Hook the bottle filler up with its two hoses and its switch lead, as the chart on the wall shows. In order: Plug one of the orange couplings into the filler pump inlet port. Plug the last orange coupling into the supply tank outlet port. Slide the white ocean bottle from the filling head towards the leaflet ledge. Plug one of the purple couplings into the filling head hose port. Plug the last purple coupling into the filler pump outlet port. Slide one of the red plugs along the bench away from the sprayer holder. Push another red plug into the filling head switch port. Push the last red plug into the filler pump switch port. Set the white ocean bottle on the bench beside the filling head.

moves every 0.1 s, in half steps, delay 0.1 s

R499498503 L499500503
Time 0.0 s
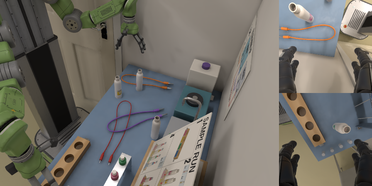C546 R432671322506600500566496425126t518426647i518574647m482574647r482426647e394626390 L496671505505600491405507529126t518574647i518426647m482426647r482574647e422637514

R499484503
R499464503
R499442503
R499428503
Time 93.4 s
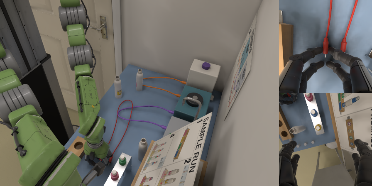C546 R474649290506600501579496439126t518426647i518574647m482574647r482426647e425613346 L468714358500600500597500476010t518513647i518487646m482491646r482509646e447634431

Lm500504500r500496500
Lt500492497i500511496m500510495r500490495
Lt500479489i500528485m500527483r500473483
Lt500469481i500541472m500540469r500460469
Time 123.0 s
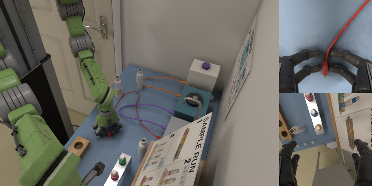C546 R474649290506600501579496439126t518426647i518574647m482574647r482426647e425612346 L473718397499600500591501541016t519516630i518484630m482484630r482516630e439644466

Lt500497500i500505500m500505500r500495500
Lt500497500i500505500m500505500
Lt500497500i500505500m500499500r500501500
Lt500496500i500505500r500501500
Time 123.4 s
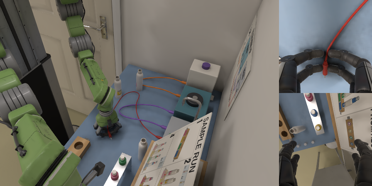C546 R474649290506600501579496439126t518426647i518574647m482574647r482426647e425612346 L473718397499600500591501541007t519512631i518489630m482488631r482512631e439644466

Lt500496500i500505500m500499499
Lt500496500i500505500
Lt500495500i500505500
Lt500495499i500506499
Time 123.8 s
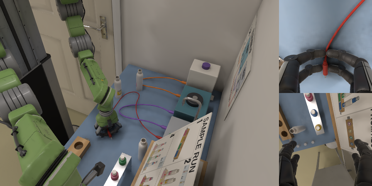C546 R474649290506600501579496439126t518426647i518574647m482574647r482426647e425612346 L473718397499600500591501541000t519509631i518493631m482487631r482513631e439644466

Lt500496497i500507496m500505498r500494498
Lt500488490i500519486m500517490r500483489
Lt500481484i500528476m500526482r500474481
Lt500479482i500530472m500528478r500473478
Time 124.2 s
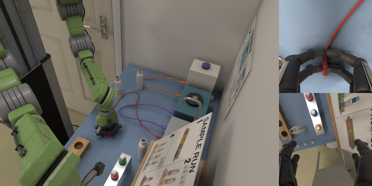C546 R474649290506600501579496439126t518426647i518574647m482574647r482426647e425612346 L473718397499600500591501541000t519508632i518494632m482489630r482511630e439644466

Li500530473m500527479r500473479
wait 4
L500498502
hold
hold
hold
L509478504
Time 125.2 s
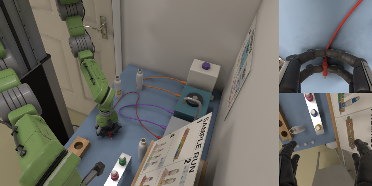C546 R474649290506600501579496439126t518426647i518574647m482574647r482426647e425612346 L473718397499600500591501541000t519508632i518495631m482489629r482510629e439644466

L520454506500498500500
L535440509500492500500
L546438514502488500500
L564438523502484500500e521488485
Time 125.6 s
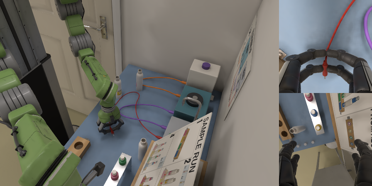C546 R474649290506600501579496439126t518426647i518574647m482574647r482426647e425612346 L477710398499600500590501543000t519508632i518495631m482489629r482510629e440642466

L576442530502482502500e527490484
L583452541504478501500
L583464551504476501500
L582476564504476501500
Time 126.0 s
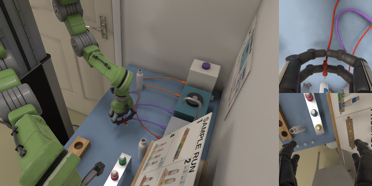C546 R474649290506600501579496439126t518426647i518574647m482574647r482426647e425612346 L492698404498600501584501554000t519508632i518495631m482489629r482510629e444639463

L577486571502474502500
L572496576502474500500
L567504581504474501500
L566512584504472501500
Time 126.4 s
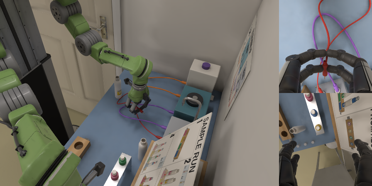C546 R474649290506600501579496439126t518426647i518574647m482574647r482426647e425612346 L509695417497600502572501569000t519508632i518495631m482489629r482510629e450638464

L566516584504470501500
L567522579504470501500
L571524570502472502500
L574526549502476500500
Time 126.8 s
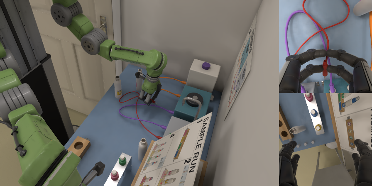C546 R474649290506600501579496439126t518426647i518574647m482574647r482426647e425612346 L523699434494600503557501582000t519508632i518495631m482489629r482510629e457637466

L574528527502480500500
L567524506502486498500
L556518494502492498500
L543510489
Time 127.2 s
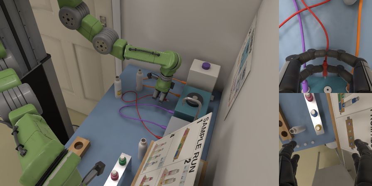C546 R474649290506600501579496439126t518426647i518574647m482574647r482426647e425612346 L538704441492600503544501590000t519508632i518495631m482489629r482510629e470635464

L530506489
L515502493
hold
hold
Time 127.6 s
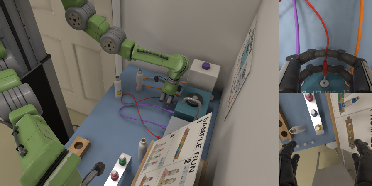C546 R474649290506600501579496439126t518426647i518574647m482574647r482426647e425612346 L545706439492600504542500591000t519508632i518495631m482489629r482510629e477632462

hold
hold
hold
L500498500
L504498499498500498500
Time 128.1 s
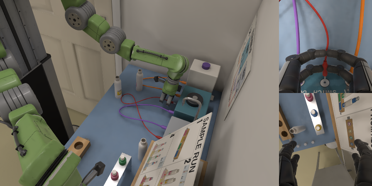C546 R474649290506600501579496439126t518426647i518574647m482574647r482426647e425612346 L545706438493600504543500590000t519508632i518495631m482489629r482510629e477632462

L506500499497500497500
L506500499
L505500497500500498500
L507498496
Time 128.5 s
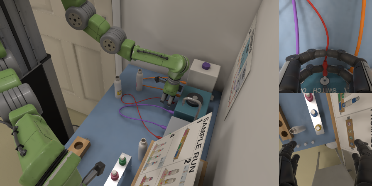C546 R474649290506600501579496439126t518426647i518574647m482574647r482426647e425612346 L546706438494600503543500590000t519508632i518495631m482489629r482510629e478632462

L510500498
L510498498
L506498499
hold
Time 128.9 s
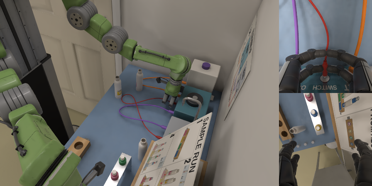C546 R474649290506600501579496439126t518426647i518574647m482574647r482426647e425612346 L548707437494600503543500590000t519508632i518495631m482489629r482510629e480631461

hold
hold
L506498499
L509498496
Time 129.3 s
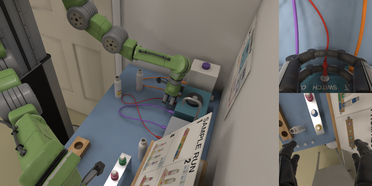C546 R474648290506600501579496439126t518426647i518574647m482574647r482426647e425612346 L548707437494600503543500590000t519508632i518495631m482489629r482510629e480631461

L513496495
L511498495
L515496495498500498500
L517496494
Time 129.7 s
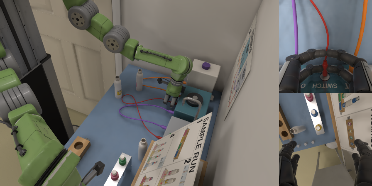C546 R473648290506600501579496439126t518426647i518574647m482574647r482426647e425612346 L550707436494600503543500590000t519508632i518495631m482489629r482510629e482630460

L521494491
L521494491
L519494492
hold
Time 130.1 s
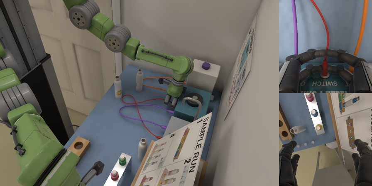C546 R473648290506600501579496439126t518426647i518574647m482574647r482426647e425612346 L551707436494600503543500590000t519508632i518495631m482489629r482510629e484629460

hold
hold
L513494495
L506494499
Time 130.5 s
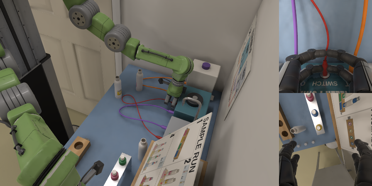C546 R473648290506600501579496439126t518426647i518574647m482574647r482426647e425612346 L551707436494600502543500590000t519508632i518495631m482489629r482510629e484628459

L500494500
L496494501
L496494501
hold
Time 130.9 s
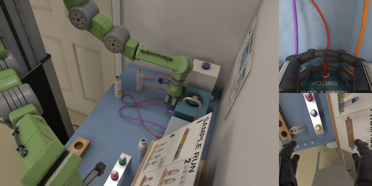C546 R474649290506600501579496439126t518426647i518574647m482574647r482426647e425612346 L551707436495600502543500590000t519508632i518495631m482489629r482510629e482630460

hold
L495496503
Lm500527479
hold
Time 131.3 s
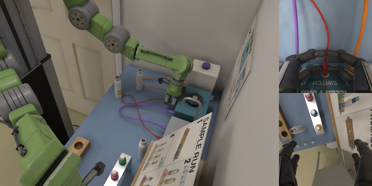C546 R474649290506600501579496439126t518426647i518574647m482574647r482426647e425612346 L551706436495600502542501591000t519508632i518495631m482489630r482510630e482630460

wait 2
L493498504t500482485i500526477m500525482r500475482
Lt500492491i500513488m500514491r500487491
Lt500505497i500494497m500499499r500502499
Lt500510499i500487499m500493501r500508501
Lt500511501i500486501m500492501r500509501
